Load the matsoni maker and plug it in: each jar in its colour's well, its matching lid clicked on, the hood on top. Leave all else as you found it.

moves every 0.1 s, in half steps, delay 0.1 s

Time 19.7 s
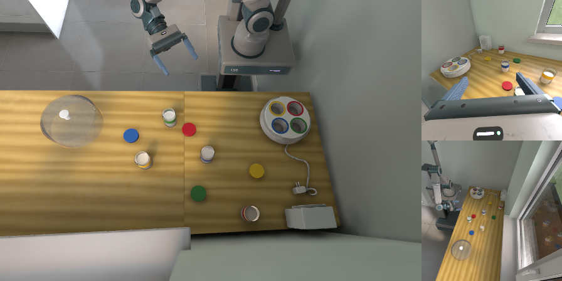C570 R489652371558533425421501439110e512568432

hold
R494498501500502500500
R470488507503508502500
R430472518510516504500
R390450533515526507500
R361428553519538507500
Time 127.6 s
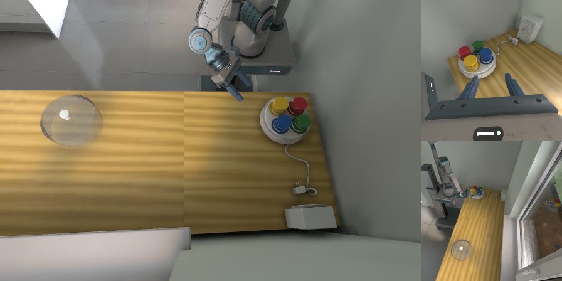C570 R542660353570559460451499413060e538559421

R381500487500530500500
R379500486498530499500e452514498
R379498486498530499500
R379498486500530500500
R381498487499530502500
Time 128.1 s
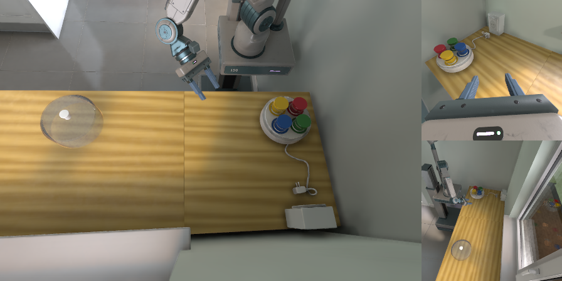C570 R508660350556558441428499431060e525564420

R381498487497530501500
R380498489497532501500
R380500489498530499500
R380498489498530499500
R378498488500530500500
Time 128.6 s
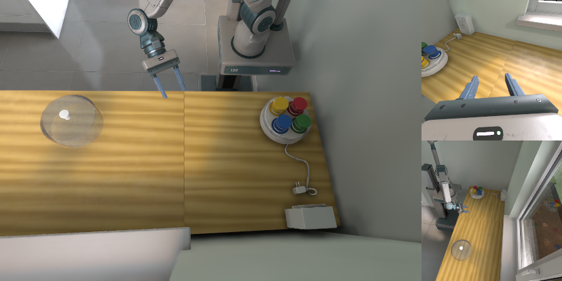C570 R480659348540557428414498450060e516568419

R378498488500532500500
R380498489497532501500
R377498490497530501500
R380498489497530501500
R380498489500530500500
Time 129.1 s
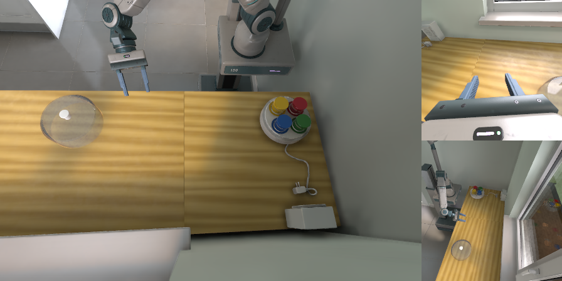C570 R445659345518556419403498477060e502578416

R379498491500532500500
R377498490497532501500
R377502490497532501500
R379506491497532501500
R381518490498532499500
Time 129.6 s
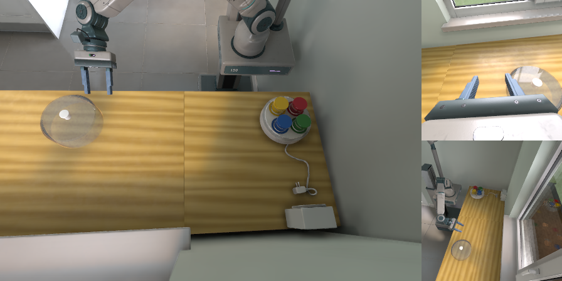C570 R417659344498555417400499501060e493587414

R386532490500532500500
R395548491499530502500
R410554494497528501500
R432546496497522501500
R455532496499516502500
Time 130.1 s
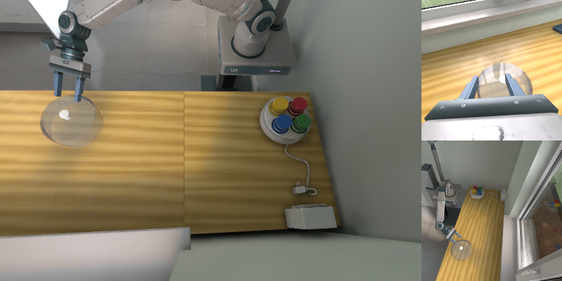C570 R387669343475555420404499529060e480607410

R479516496
hold
hold
hold
hold
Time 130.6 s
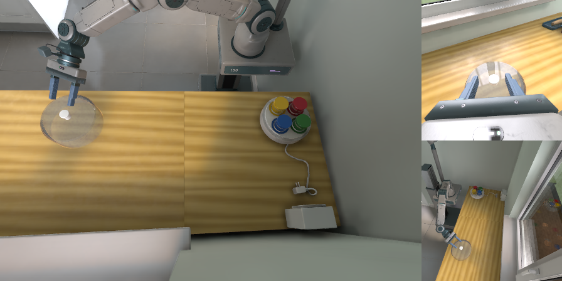C570 R382672342471554421406499534060e479609409

R500500500
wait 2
R493518489500500500505
R487538475
R483556466
R485554467
R489544477
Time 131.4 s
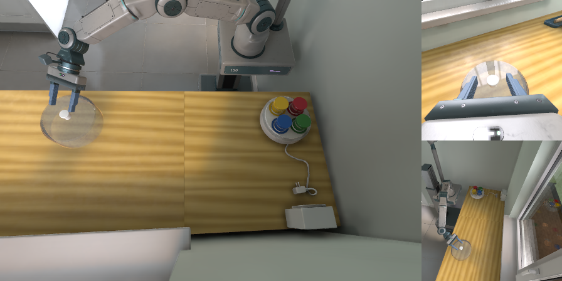C570 R380679338471554421406499534065e477617407

R492532486
R497516493
hold
hold
hold
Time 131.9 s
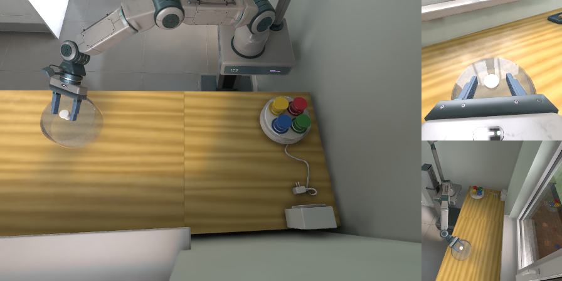C570 R378686335471554421406499534065e475625405

hold
R500500500500500500460
R500500500500500500460
R500500500500500500460
R502500501500500500490
R502500501500500500490
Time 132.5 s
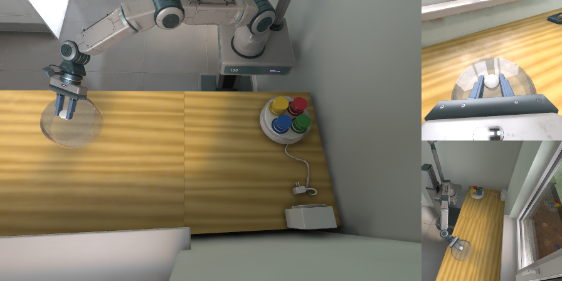C570 R378686335471554421406499534032e475625405

R500500500500500500490
hold
hold
hold
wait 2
R504472500
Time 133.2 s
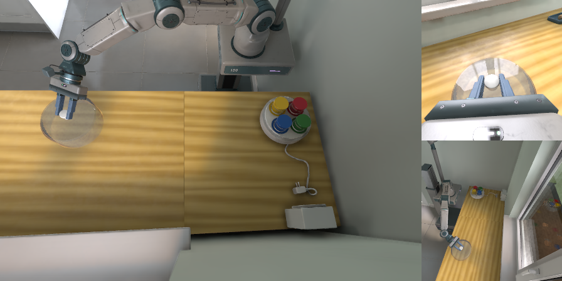C570 R378686335471554421406499534032e475625405

R513442501500496500500
R541414502500488500500
R568412504500480500500
R585410503500474500500
R591412505500472500500
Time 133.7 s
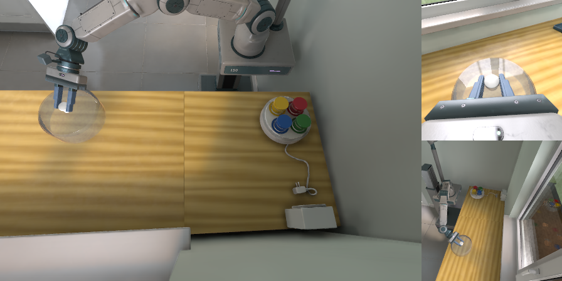C570 R390668335481554418403499522032e481607407

R591414505501472498500
R593416506501472498500
R594416504500472500500
R598420504500472500500
R607434505500470500500
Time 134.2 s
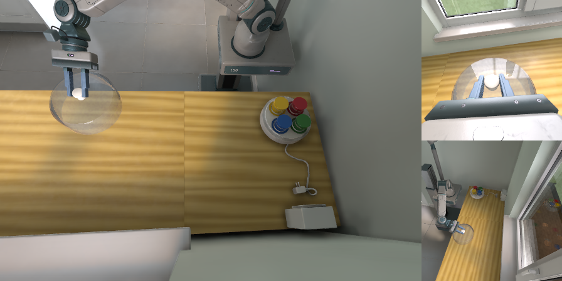C570 R411648336499555416400499501032e491592411

R613448507500470500500
R620468508500470500500
R624482509500470500500
R627494508500470500500
R627498508500470500500
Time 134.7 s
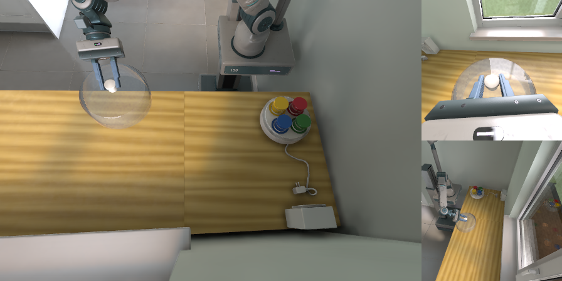C570 R441639337520555419403499476032e505577415

R627500508501472498500
R626500510501472498500
R626500510500472500500
R626500510500472500500
R626500510501472498500
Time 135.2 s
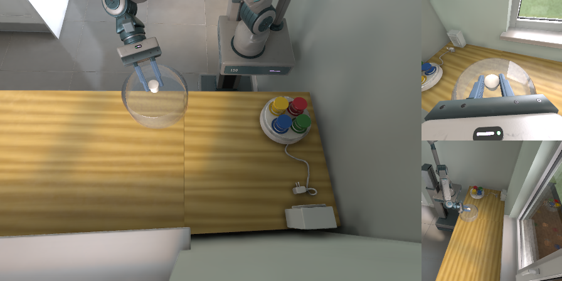C570 R473639339539555426412499453032e518567418

R626500510501472498500
R625502511500472500500
R625500511500472500500
R623500510500472500500
R623500510500472500500
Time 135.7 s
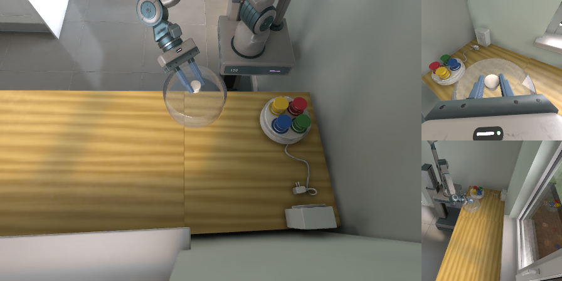C570 R508639341557555439427499431032e534560422

R623500510500472500500
R622498512501472498500
R622498512501472498500
R622500512500472500500
R622500512500472500500
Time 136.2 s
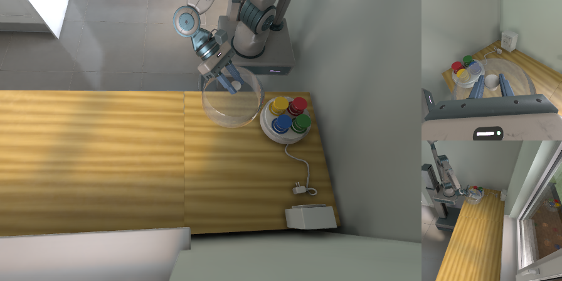C570 R537639343569555453444500417032e543558425

R622500512500472500500
R620500511501472498500
R622502512500474500500
R619510513500474500500
R616520513500472500500
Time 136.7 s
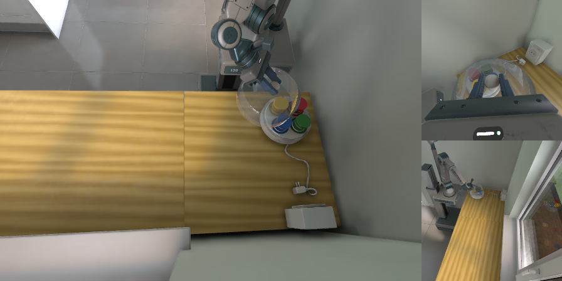C570 R568640346578555471466500406032e552556427

R610536512501472498500
R604550510499472497500
R595562510499474497500e477514439
R580566507500478500500e474518432
R551558506500486500500
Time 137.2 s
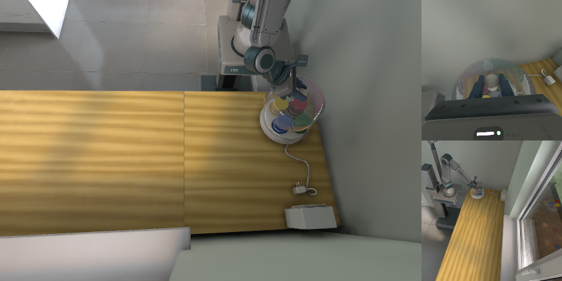C570 R597654349583555493492500400032e549559415

R526544504500492500500
R506524501
hold
hold
hold
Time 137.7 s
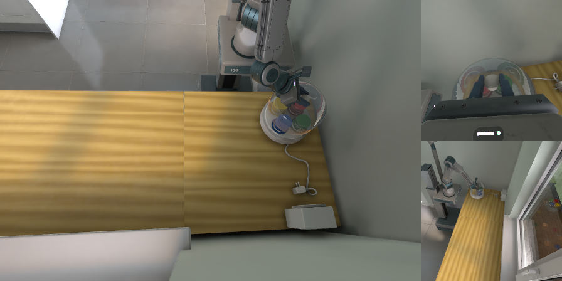C570 R601660349583555496495500400032e547561409

hold
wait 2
R498518499
R498538499
R499548497
R500544500
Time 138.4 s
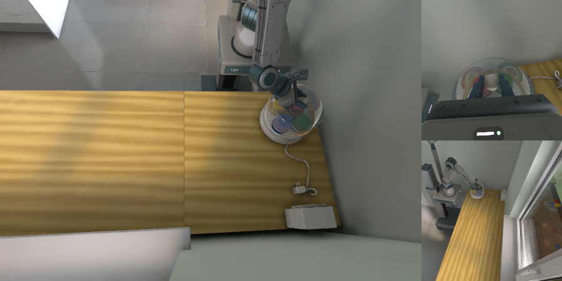C570 R601665349583555496495500400032e545562406

R500536500
R500530500
R498524499
R500518500
R500510500
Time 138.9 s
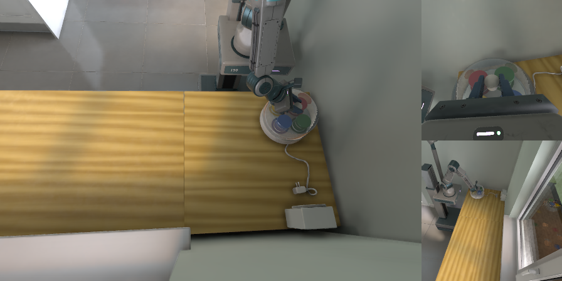C570 R601674349583555496495500400032e541567397

hold
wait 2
R500502500
R498506499
R497508501
R500510500
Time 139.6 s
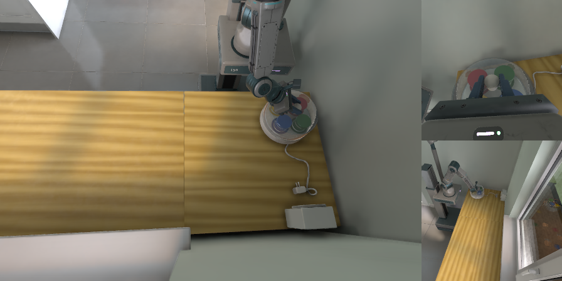C570 R601674349584555496495499400032e541568396

hold
hold
R501500498500500500500
hold
hold
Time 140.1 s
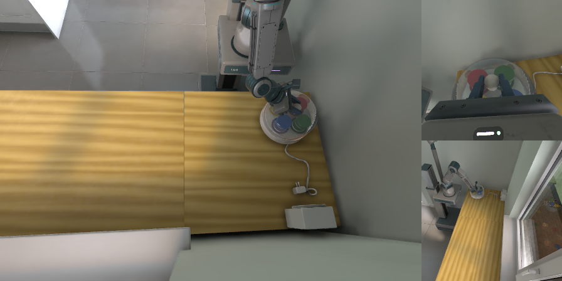C570 R601674349584554496495499400032e540568396

hold
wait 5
R500500500500500500527
hold
hold
hold
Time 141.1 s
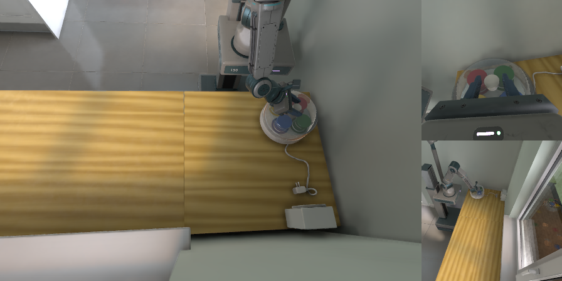C570 R601674349584554496495499400059e540568396

hold
hold
R500480500502500501500
R498460499
R499440490
R501432479
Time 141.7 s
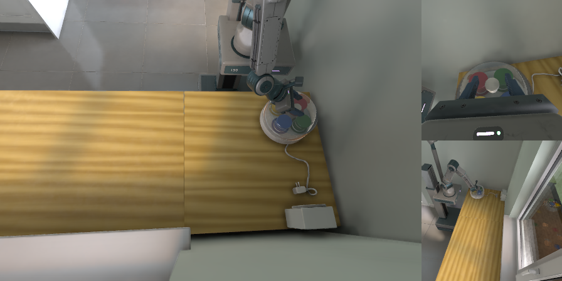C570 R601668348584555496495500400059e543565402

R503440476
R503458480
R500480488500500500500
hold
hold
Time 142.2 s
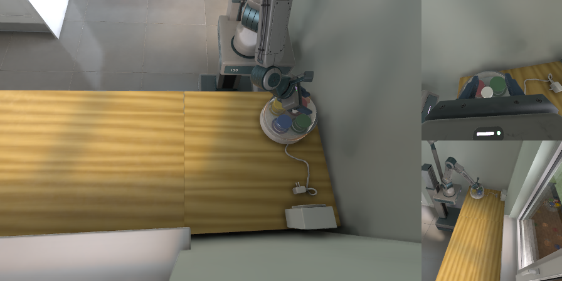C570 R601658344584555496495500400059e546562406

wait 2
R501500498497498501500
R502500497494494501500
R501500494487490502500
R501500491483484501500
R500500488477480502500
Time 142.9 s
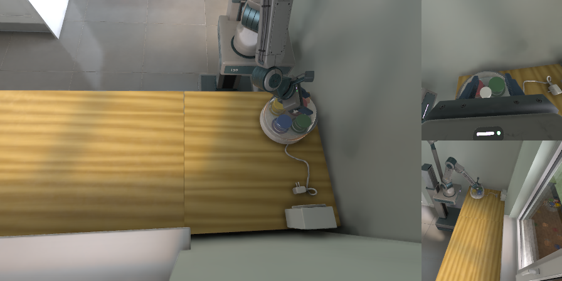C570 R601658343583555497499496400059e546562406

R501500484473476502500
R502500482467470503500e503508480
R502502478463466503500e505510477
R501504475457462504500e506512475
R501506472454458502500e502514473
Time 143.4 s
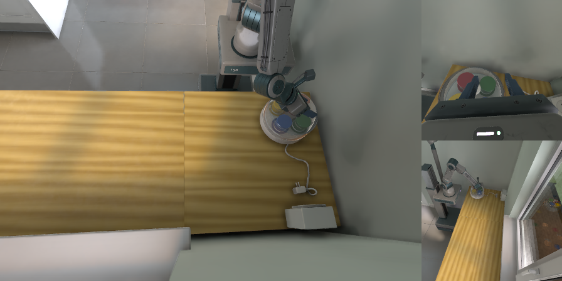C570 R601659338582558503526467409059e546565400

R502506471451454503500e502514471
R501508468447450502500e503516469
R499508467444446503500e507516466
R500512465442442502500e508518465
R502514463441438501500e509520463
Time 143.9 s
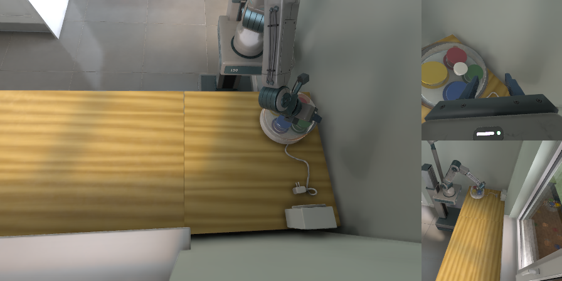C570 R601660330577563510559435452059e547569391

R500518462440436503500e512524462
R499518460440432503500e515524465
R499518460439430500500e517526461
R499522457439426500500e519526462
R499524457441424501500e521528462
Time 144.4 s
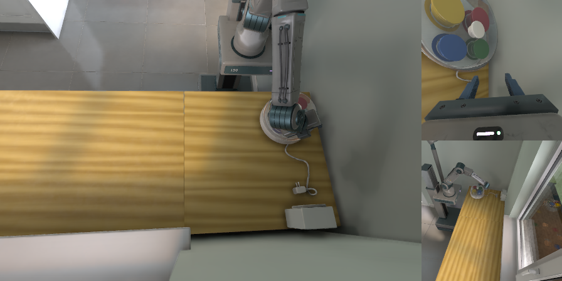C570 R601664321568571517567429522059e550575383

R500524455442422502500e523528463
R500524455443420500500e525530464
R498526454445420501500e528530466
R500526455450418502500e530532467
R501524456453418504500e532532468
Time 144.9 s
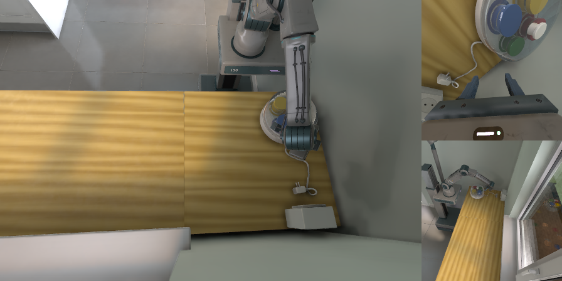C570 R601671309553582522526460588059e555582373

R500524458456418503500e532532471
R500522458458418502500e533532473
R500522458463420503500e532532475
R502520459466422505500e534532476
R501518461470424507500e533530481
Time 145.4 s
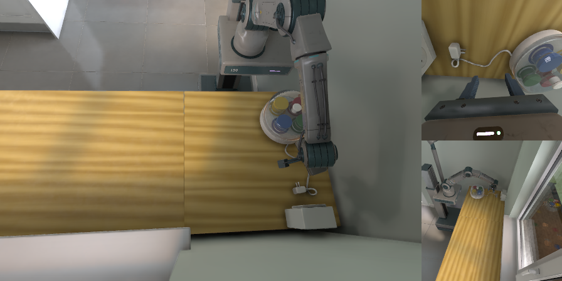C570 R601677298535591521457495590059e563591366

R503516464474426508500e532530482
R502514466477430507500e531528484
R503512469480434506500e529524487
R505508473483438508500e528524489
R505508473486444508500e525524490
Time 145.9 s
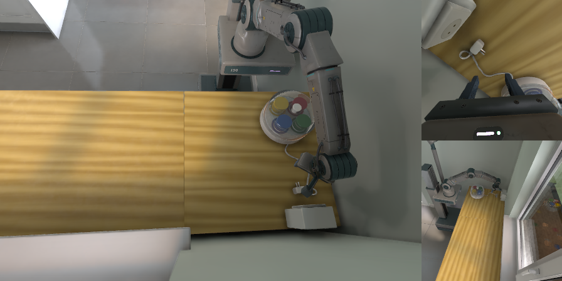C570 R601681288515598516409508540059e573600360

R506506475488450509500e524522491
R504506479490454508500e523518493
R506504483493460507500e519518495
R503502483494468506500e515514495
R503502488495474504500e513512498
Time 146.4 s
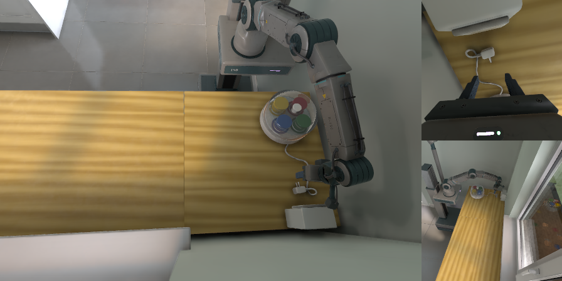C570 R602683282503599511400503499059e578605358

R503500492495480504500e510506499
R501502494498486503500e507506500
R502500497499492502500
hold
hold
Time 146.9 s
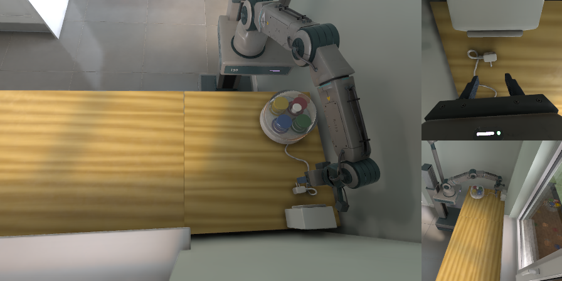C570 R603683280499600509401500485059e580606358

hold
R500502500
R500512500e500514500
R500528500e500530500
R500542500e500542500
R500544500e500542500
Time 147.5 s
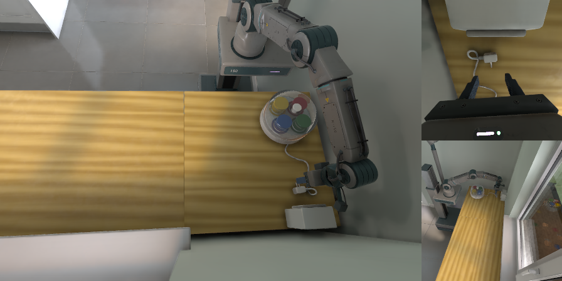C570 R603686280499600509401500485059e580609358

R499536502e500538500
R500518500
R500504500
hold
hold
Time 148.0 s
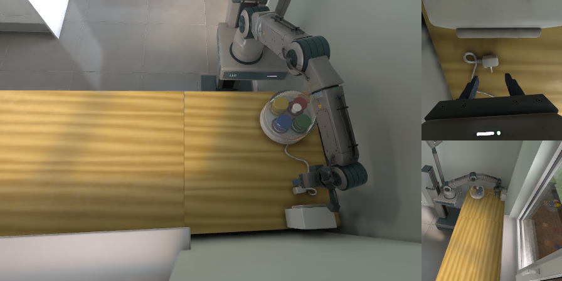C570 R603693280499600509401500485059e580616358

hold
hold
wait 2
R503512480500496500500
R507524462500494500500e501570468
R505538461e498576466
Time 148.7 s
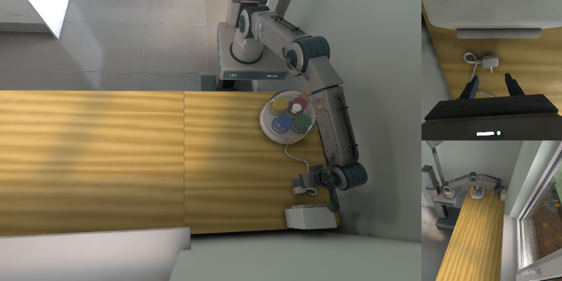C570 R603694278499600509401500484059e580623355

R501538475500498500500e497556479
R499530490
R500526496
R500514500
hold
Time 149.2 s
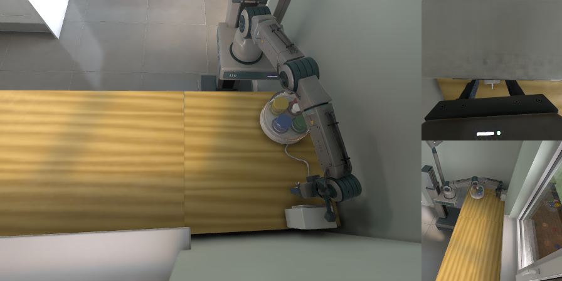C570 R604702273498600509402500482059e580631352

hold
R500504500500500500460
R500504500500500500460
R500504500500500500461
hold
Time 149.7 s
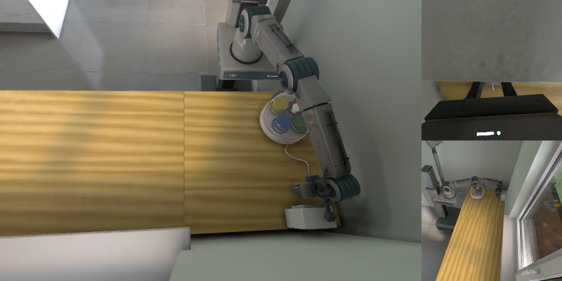C570 R604702273499600508402501482039e580631352

hold
hold
R498474518
R497448538500502500500
R495434553500514496500
R495448553504530490500
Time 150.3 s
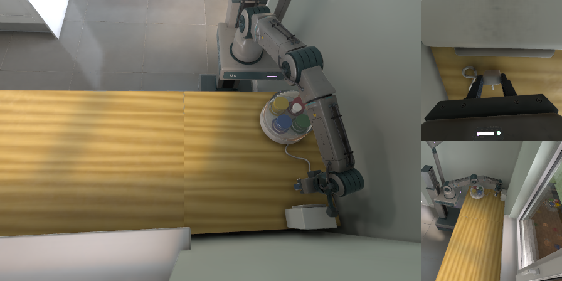C570 R604694280500600508401501486039e577617357

R495466539506540487500
R495478523507544485500
R495486511507544485500
R496488507508546484500
R497488508509544485500
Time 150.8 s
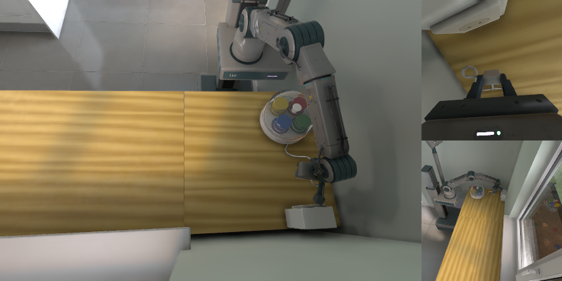C570 R603688286516598510404513524039e570607362

R497488505509544485500
R497490505511544483500
R495490504512544481500
R495492504514542481500
R498492503516542482500
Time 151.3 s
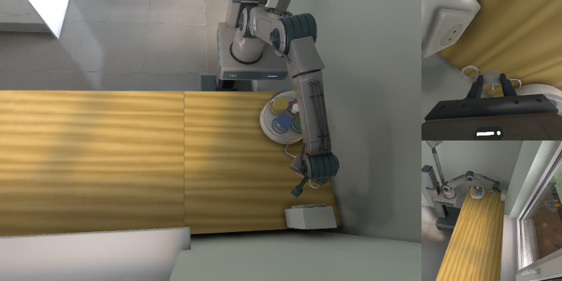C570 R602686287535593510424522561039e564604363

R499492502516542482500
R496492502518540483500
R496494502519540481500
R497494501522540480500
R498494499522538480500
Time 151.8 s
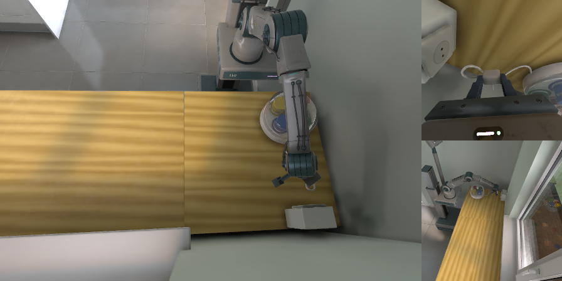C570 R601684288553584508455520587039e557603364

R498496499524536480500e485504498
R497496498524536480500
R497496498526536481500
R497496498528534482500
R498498496529534480500
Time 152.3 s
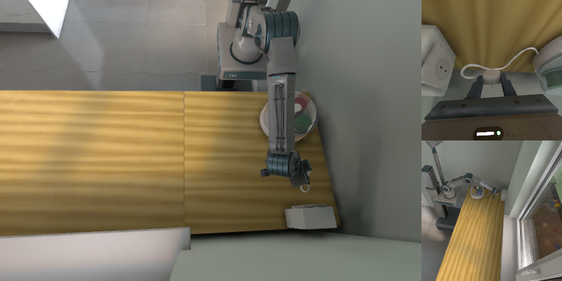C570 R601683287568574506485506599039e554604364

R499498494530532478500
R498498496532530480500
R498498496533528481500
R499498494533528481500
R497498493534528479500
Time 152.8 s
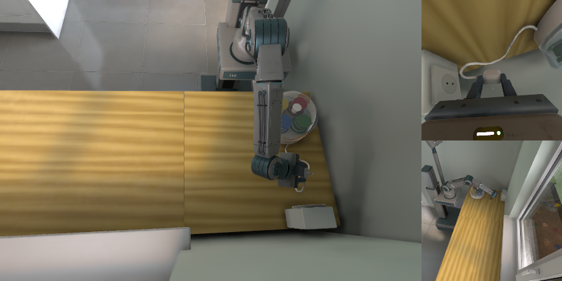C570 R600683286581559504511478597039e548607362

R498500492536526480500
R498502492538524481500
R501500491538522481500
R498502492539522479500
R497502489539520479500
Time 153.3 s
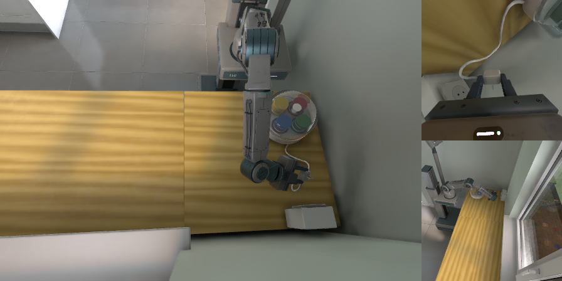C570 R600683284590543501525446580039e544612359

R499502490539518479500
R502502489540516480500
R499504490541514479500
R498504487541512479500
R497504486543510480500
